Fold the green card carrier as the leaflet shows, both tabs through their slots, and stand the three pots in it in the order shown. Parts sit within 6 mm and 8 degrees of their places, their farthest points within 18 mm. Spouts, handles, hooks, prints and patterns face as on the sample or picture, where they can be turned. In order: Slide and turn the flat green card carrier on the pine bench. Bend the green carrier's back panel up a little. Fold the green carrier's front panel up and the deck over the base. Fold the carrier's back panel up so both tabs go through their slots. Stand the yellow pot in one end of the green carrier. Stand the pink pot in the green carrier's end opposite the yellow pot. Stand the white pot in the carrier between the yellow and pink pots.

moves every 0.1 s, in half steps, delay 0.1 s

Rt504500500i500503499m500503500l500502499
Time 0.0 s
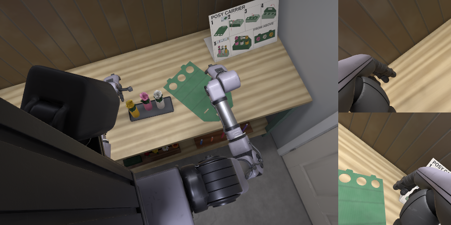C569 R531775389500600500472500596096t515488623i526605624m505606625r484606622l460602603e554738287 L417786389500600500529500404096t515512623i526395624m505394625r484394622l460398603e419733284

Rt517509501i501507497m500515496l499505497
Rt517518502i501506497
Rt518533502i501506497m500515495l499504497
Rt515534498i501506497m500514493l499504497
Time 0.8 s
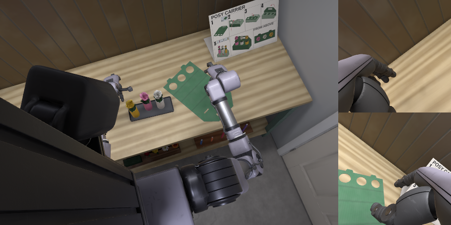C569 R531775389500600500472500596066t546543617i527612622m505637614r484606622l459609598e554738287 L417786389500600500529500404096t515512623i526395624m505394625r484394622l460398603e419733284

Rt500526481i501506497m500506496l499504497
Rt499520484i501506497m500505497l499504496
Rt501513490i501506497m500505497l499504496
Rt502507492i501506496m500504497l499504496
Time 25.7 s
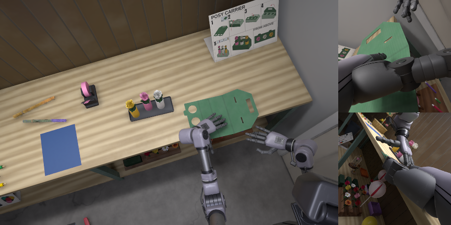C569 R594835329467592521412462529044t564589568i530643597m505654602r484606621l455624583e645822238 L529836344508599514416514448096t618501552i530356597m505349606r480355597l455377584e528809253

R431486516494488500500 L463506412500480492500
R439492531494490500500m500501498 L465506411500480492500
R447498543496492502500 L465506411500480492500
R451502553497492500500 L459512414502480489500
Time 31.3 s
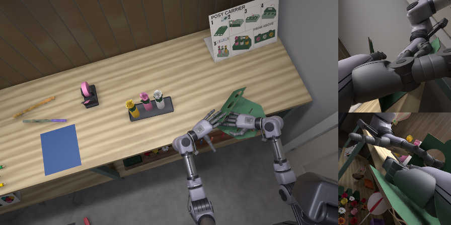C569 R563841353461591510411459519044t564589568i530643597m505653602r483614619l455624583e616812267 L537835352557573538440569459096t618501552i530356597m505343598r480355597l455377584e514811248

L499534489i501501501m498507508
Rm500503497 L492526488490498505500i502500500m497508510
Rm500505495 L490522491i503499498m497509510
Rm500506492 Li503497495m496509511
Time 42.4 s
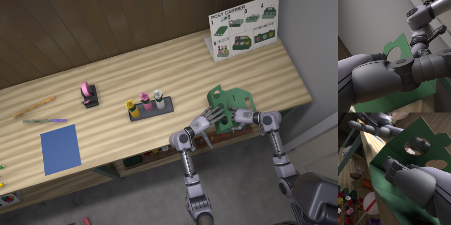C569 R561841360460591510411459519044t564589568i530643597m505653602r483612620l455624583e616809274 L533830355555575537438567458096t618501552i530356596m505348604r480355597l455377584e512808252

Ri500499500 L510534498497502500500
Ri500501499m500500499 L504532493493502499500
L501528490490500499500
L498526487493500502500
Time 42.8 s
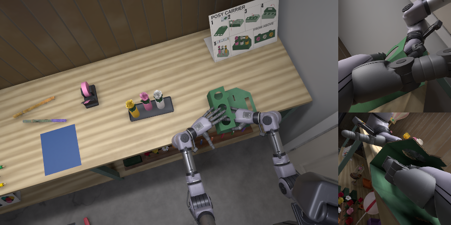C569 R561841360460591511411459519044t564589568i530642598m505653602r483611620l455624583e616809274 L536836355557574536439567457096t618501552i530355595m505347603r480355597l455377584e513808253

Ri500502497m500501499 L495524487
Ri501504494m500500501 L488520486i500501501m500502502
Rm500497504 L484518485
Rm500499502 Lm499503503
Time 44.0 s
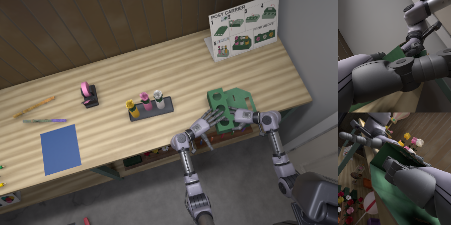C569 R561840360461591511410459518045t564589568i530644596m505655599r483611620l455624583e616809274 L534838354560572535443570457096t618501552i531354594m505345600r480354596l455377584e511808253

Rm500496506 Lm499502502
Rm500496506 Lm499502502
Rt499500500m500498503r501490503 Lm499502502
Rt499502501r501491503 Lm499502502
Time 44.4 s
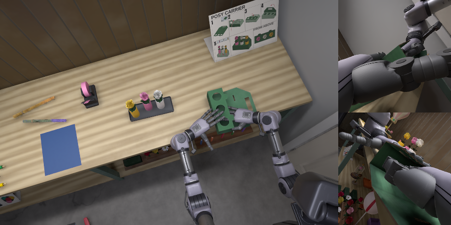C569 R561840360461591511410459518043t564589568i530644596m505650606r483611620l455624583e616809274 L534838354561572535443570457096t618501552i531354594m505345601r480354597l455377584e511807253

Rt497507503i500501498m500501499r500498501 Lm499502502
Rt495512506i500502498m500502497r499512495 Lm499502502
Rt494512505i500499500m500503496r498520490 Lm499502502
Rt493509503r498524485l500498502 Lm499502502
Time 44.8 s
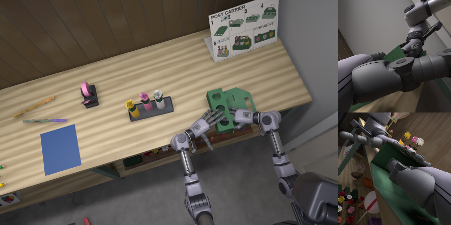C569 R561842360462592510410460519035t562598572i530644597m505651605r483619617l455624583e616809274 L535838354561572535443570457096t618501552i531354594m505345601r480355597l455377584e511807253

Lm499502502
Rr499510491l500499501 Lm499502502
Ri500499500r499508492l500499500 Lm499502502
R501500493l500499500 Lm499502502
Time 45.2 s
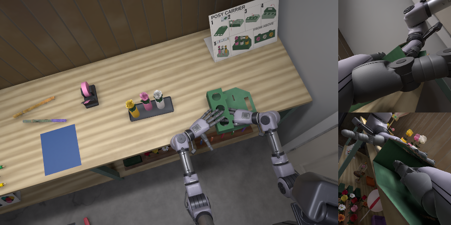C569 R561843359463593508409462519028t556604574i530640601m505653602r480640603l456620588e615808274 L534838354560572535443569456096t618501552i531354594m505345601r480355597l455377584e511808253

R508500480i500503496 Lm499502502
R514500464503502500500l499503496 Lm499502502
R523498442504504501500 Lm498502502
R526496427504504501500 Lm498502502
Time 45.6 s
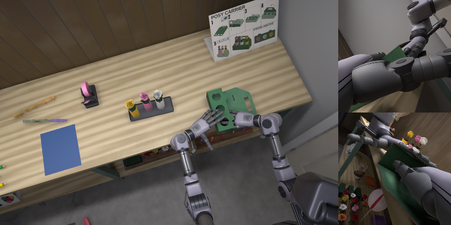C569 R563842354463593510410462520027t556604574i530640601m505653602r480644598l457618590e615811270 L534838354560572535443570457096t618501552i531354594m505345601r480355597l455377584e511808253

R535498421506508500500 L498518490m498502502
R546498417508512500500 L497518489497502506500m498502502
R557500417510518498500 L495516490496500510500m498502502
R567502423510522498500 L495516490496500510500m498502502
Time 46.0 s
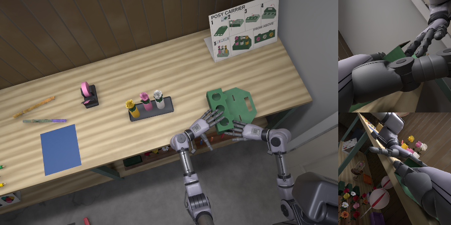C569 R572841338464592519411461524027t556604574i530640601m505653602r480644598l456619589e618819250 L534838354559573535441568457096t618501552i531354594m505345601r480355597l455377584e511807253

R581508447510520498500 L494516489495500509500m498502502
R592512476511516497500 L494516489495500509500m498502502
R598516503510510495500 L498516490498500509500m498502502
R596520523507504495500 L500516492496502507500m498502502
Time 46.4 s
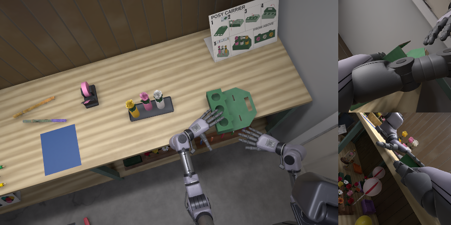C569 R590842330470590531415460533027t556604574i530640601m505653602r480644598l456619589e631823231 L532838354556576534438565455096t618501552i531354594m505345601r480355597l455377584e511808252

R588518540506500497500 Li500502502m498502502
R573514553506498497500 Lm498502502
R541506568506494497500 Lm498502502
R512500579504488498500 Lm498501501
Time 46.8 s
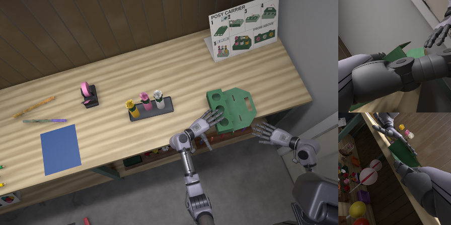C569 R608845340472589535414461531027t556604574i530640601m505653602r480644598l456619589e656820237 L533838354555577533437564455096t618501552i531355595m505346601r480355597l455377584e512808252

R498496585504486498500 Lm498501501
R498496582503486500500 Lm498501501
R496496572501486501500 Lm498501501
R493492567501486501500 L500518492497500503500m498501501
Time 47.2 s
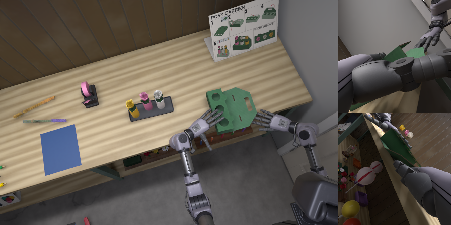C569 R607844359468588534411460521027t556604574i530640601m505653602r480644598l456619589e656816258 L532838354555577533437564456096t618501552i531355595m505346602r480355597l455377584e512808252

R488478554499484501500 Lm498501501
R483460536497484500500 Lm498501501
R475446518496484502500 Lm498501501
R464440507493480502500 Lm498501501
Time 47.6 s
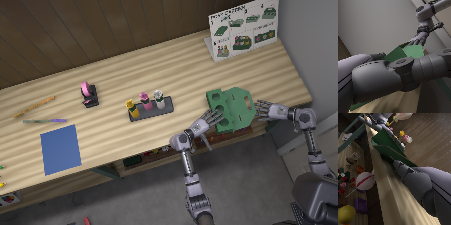C569 R604838370463588529409459510027t556604574i530640601m505653602r480644598l456619589e651810274 L533838354555577533437564456096t618501552i531355595m505346602r480355597l455377584e512808252

R453446504492476500500 Lm498501501
R448456504489472501500 Lm498501501
R446468500486474501500 Lm498501501
R450480495486480501500 Lm498501501
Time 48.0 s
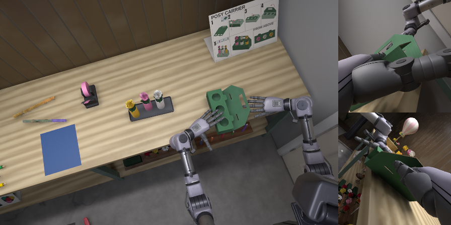C569 R594826371458589515409458496028t556604574i530640601m505653602r480644598l456619589e643803286 L533838354555577533437564456096t618501552i531355595m505346602r480355597l455377584e512808252

R460490493490486499500 Lm498501501
R471494493494492497500 Lm498501501
R487500494m500499502 Lm498501501
R495502493499498499500 Lm498501501
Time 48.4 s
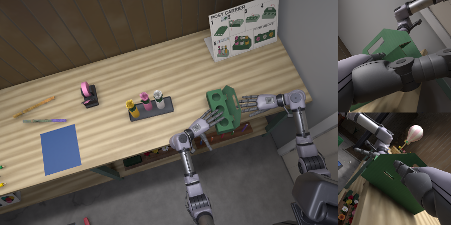C569 R586823370457590506410458491028t556604574i530640601m505654601r480644598l456619589e636797293 L533838354555577533437564456096t618501552i531355595m505346602r480355597l455377584e512808252

Lm498501501
Lm498501501
Li500501502m497501501
R500506497 Li500501502m497501501
L498518490497500506500i500501502m497501501
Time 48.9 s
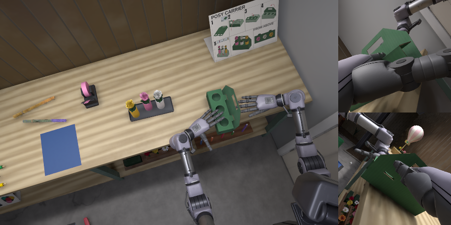C569 R586823370457590505410458490028t556604574i530640601m505654602r480644598l456619589e635797293 L533838354555577533437564456096t618501552i531355595m505346601r480355597l455377584e512808252

R500506497 Li500502502m497502502
R500506497 Li500502502m497502502
R497504494 L497516492496500504500i501501501m497502502
R493502493 L497514492i501499499m497503503
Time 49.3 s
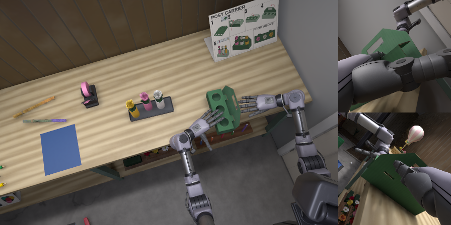C569 R586824370457590505410458490028t556604574i530640601m505654601r480644598l456619589e635796293 L532838353554577533437563455096t618501552i530356596m505345600r480354596l455377584e512808252

R490502493m500498501 L497514492497500506500i501499499m497503503r501501501
R491502495 Li501500500m497503503r501501501
R491502495m500498501 L497514492496500504500i500502502m497503503r501501501
R491502495 Li500502502m496503503r501501501
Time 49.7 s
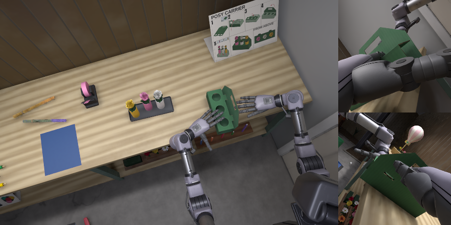C569 R584824370457590505410457490028t556604574i530640601m505654600r480644598l456619589e634797293 L532838353552578534436562455096t618501552i531354594m505344600r480354596l455377584e512808252

Rm500499501 L497514492496500504500i500501501m496503503r501501501
Rm500500501 Li501499499m496503503r501500501
Li500501502m496503503r501500501
Rm500499502 Lm496503503r501501501
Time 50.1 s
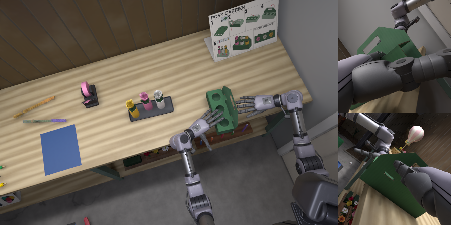C569 R583824370457590505410458490028t556604574i530640601m505655600r480644598l456619589e633797293 L532838353552579533435561455096t618501552i531355594m505345600r480353595l455377584e512808252

Rm500497504 Lm496503503r502503503
Rm500496504 Lm496502502r502502502
Lm496502502r502500500
R497502494 Lm496502502r502500500
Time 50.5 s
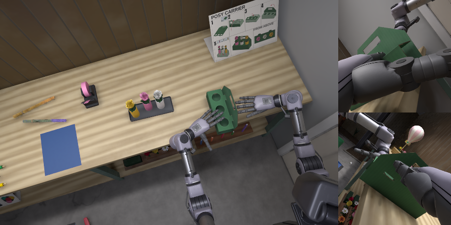C569 R583824370457590505410457490028t556604574i530640601m505654601r480644598l456619589e633797293 L532838353552579533435561455096t618501552i531354594m505345601r480355597l455377584e512808252

R490504493m500496504 L500516492m495502502r502500500
R484504494m500496505 Lm495502502r500501501
R484504494m500496505 Lm495502502
R490502493 Lm495502502
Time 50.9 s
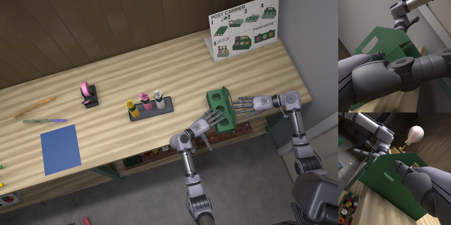C569 R581824369456590505410457490028t556604574i530640601m505654600r480644598l456619589e632797293 L532838353552579533435561455096t618501552i531354594m505345600r480355597l455377584e513808252

R494504495 L498516493m495502502
Rm500496505 Lm495502502
Lm495503502
R498504496m500495505 Lm495503502
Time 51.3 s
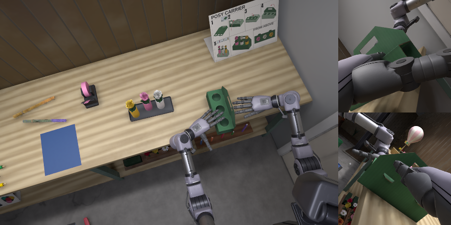C569 R580824369456590505410457490028t556604574i530640601m505654601r480644598l456619589e631797292 L532838353552579533435562455096t618501552i531354594m505345601r480355597l455377584e513808252

R503504497m500496504 Li500503503m495503502
R511502499 Li500503503m495502502
R518500501m500496505 Li500502502m495503503
R523500502m500497503 Li501500500m495503503
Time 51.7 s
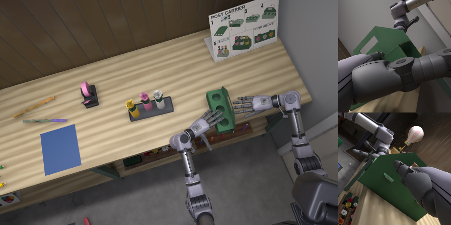C569 R581824369457590505410457490027t556604574i530640601m505651604r480644598l456620589e632797292 L532838353552579533435561455096t618501552i530356596m505345600r480355596l455377584e513808252

R518498501m500502498 Li501500500m494503503
Rm500503496 Li501500500m494503503
Li501500501m494503503
Li501500501m494504503
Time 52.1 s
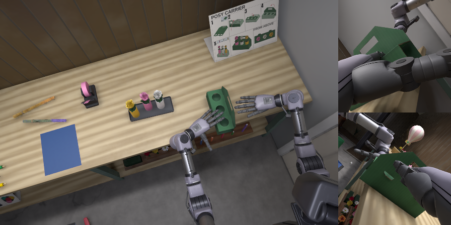C569 R584823370457590505410458490027t556604574i530640601m505652603r480644598l456620589e634797293 L532838353552579533435561455096t618501552i530356595m505345600r480355596l455377584e513808252

Li501501501m494504504
Li501502502m494504503
Li501503504m494503502
R500504494 Li501502503m494502501
Li501502502m493502501
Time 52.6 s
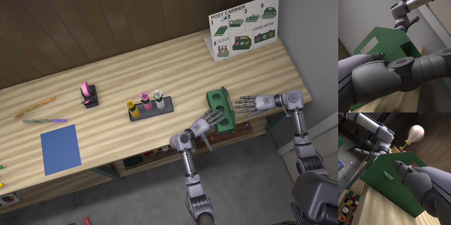C569 R584823370457590505410458490027t556604574i530640601m505653602r480644598l456620589e634797293 L532838353552579533435562455096t618501552i531355595m505346602r480355597l455377584e513808252

Li501502502m493502502
Li501502502m493502502
Li501502502m493502501
R504502498 Li501502502m493502501
R517502499 L496512496493500510500i501502502m493502501
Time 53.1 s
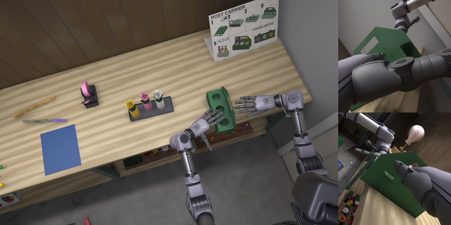C569 R584823369457590505410458490027t556604574i530640601m505653602r480644598l456620589e634797293 L532838353552579533435562455096t618501552i531355595m505346602r480355597l455377584e513808252

R534500498499504499500 L493506502491500513500i502502502m493502501
R547500484497514497500 L491504513489498515500i502502502m493502501
R552498464496524496500 L488502525491498513500i502501501m493502501
R550500448494530495500 L489504530493498510500i502501501m492502501
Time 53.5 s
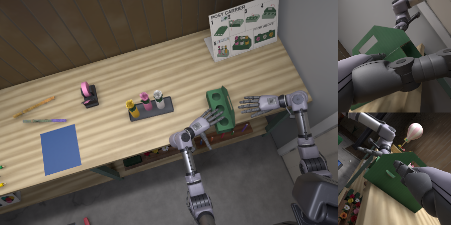C569 R590823369459591506409459495028t556604574i530640601m505653602r480644598l456620589e639799290 L531837355547583531432556453096t618501552i530356596m505346602r480355597l455377584e513807254

R545500441493534493500 L489504536i502500500m492502501
R541498440493534493500 L487500535i502500500m492502501
R543496441493532493500 L483488528i502500500m492502501
R543498441493532493500 L478470509496496502500m500499499
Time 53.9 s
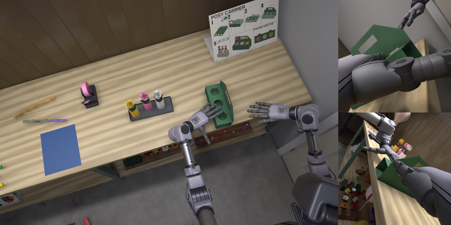C569 R601823357466593511409464519028t556604574i530640601m505653602r480644598l456620589e651810273 L529836362545585529431553452096t618501552i530356597m505347603r480355597l455377584e512801262

R543498441493534493500 L471456487496492499500
R540498442493534493500 L461464456493484493500
R539500446493530493500 L453480436491474489500
R531500458494524495500 L446486429491470486500m500500499
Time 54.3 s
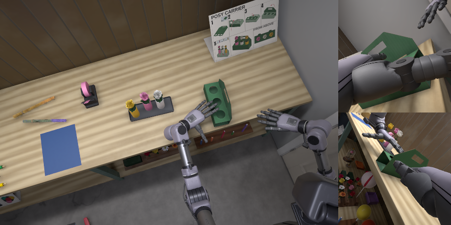C569 R610822344474595514415470544028t556604574i530640601m505653602r480644598l456620589e662815257 L522828360544585529435553446096t618501552i530356597m505347603r480355597l455377584e509803258

R520500472496516496500 L443484432492470485500
R508498488500508497500 L436480436491468483500
R500500497 L438480438491470483500
L439482436492470485500
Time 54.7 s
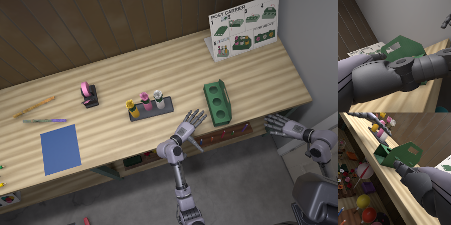C569 R615822338479597515421474556028t556604574i530640601m505653602r480644598l456620589e668815248 L510825345546582534456554429096t618501552i530356597m505349606r480356597l455377584e500812237

L439482436492470485500
L442482436491470483500
L440482435489470485500
L439482436491470486500
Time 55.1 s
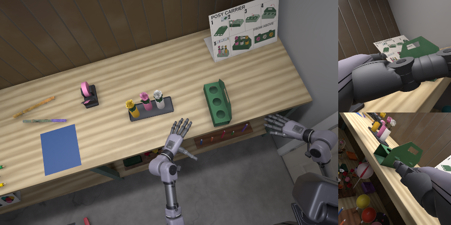C569 R615822338479597515421474555028t556604574i530640601m505653602r480644598l456620589e667815248 L497820331547579539480553417096t618501552i530356597m505350606r480356597l455377584e487812215

L441484438492470485500
L446488434492470485500
L452492434492472488500
L465498446494478489500
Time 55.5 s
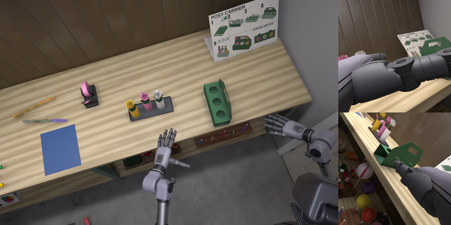C569 R615822338479597515421474555028t556604574i530640601m505653602r480644598l456620589e667815248 L484816317546577545505548412096t618501552i530356597m505350606r480356597l455377584e471800193

L480502466497486492500
L492502482
L498502496499498499500
hold
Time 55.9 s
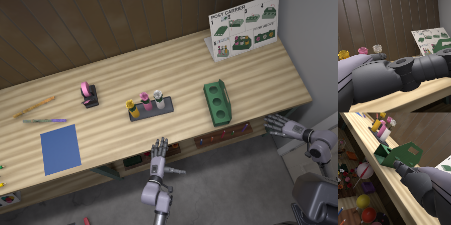C569 R615822338479597515421474555028t556604574i530640601m505653602r480644598l456620589e667815248 L479816308545576548518544412096t618501552i530356597m505350606r480356597l455377584e463789182

hold
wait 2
L499498501
R500500503
L497500500
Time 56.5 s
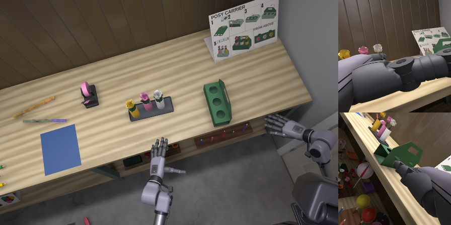C569 R615822338479597515421474555028t556604574i530640601m505653602r480644598l456620589e667815248 L479816308545576547519544412096t618501552i530356597m505350606r480356597l455377584e464789182

hold
hold
hold
Lt499501504i500502502m500501500
Lt486509527i499510511m500520513r501509508l500501502
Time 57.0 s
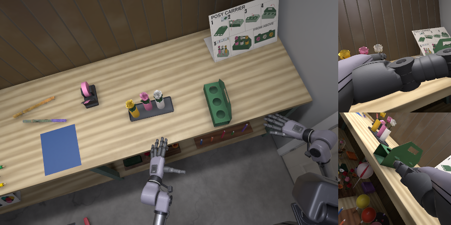C569 R615822338479597515421474555028t556604574i530640601m505653602r480644598l456620589e667815249 L479816308545576547519544412096t618501552i530356597m505350606r480356597l455377584e463789182

Lt460515550i497523520m500570516r505549523l504517514
Lt430514559i496533523m500599484r508591504l513560517
Lt413504544i497525516m500582455r508592466l517582488
Lt436497523i498518509m500540452r504557448l513566464
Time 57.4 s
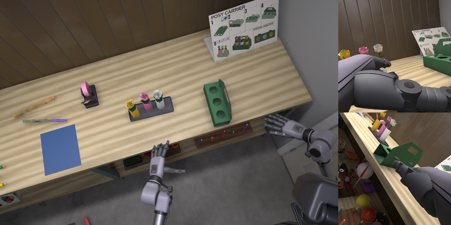C569 R615822338479597515421474555028t556604574i530640601m505653602r480644598l456620589e667815249 L479816308545576547519544412096t583515600i528378616m505417623r485403619l460397600e463789182

Lr501517461
Lt489497501m500501492
Lt494499500r500500496l500501494
Li500499500l500500495 B502501495
